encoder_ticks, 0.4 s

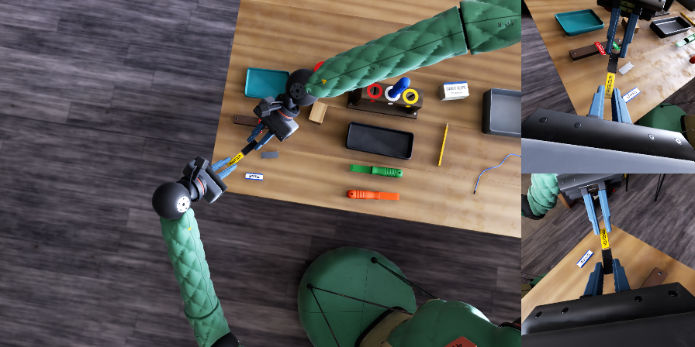R joints 111 36 -135 103 -14 27 -86, 772 -51 867, 0 75 -66, 100 1 0, 18. L joints 34 20 -23 103 -103 91 -45, 772 44 859, 0 -77 -63, -100 -1 1, 14. Torso joints 599. Camera 608 80 1804, 9 -9 -99, -66 -75 1
3309,2454,516,3219,1890,2352,1070,18,2435,2277,1783,3215,871,3079,1542,14,599

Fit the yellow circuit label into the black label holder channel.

3309,2454,516,3219,1890,2352,1070,0,2436,2272,1781,3217,863,3079,1546,0,600
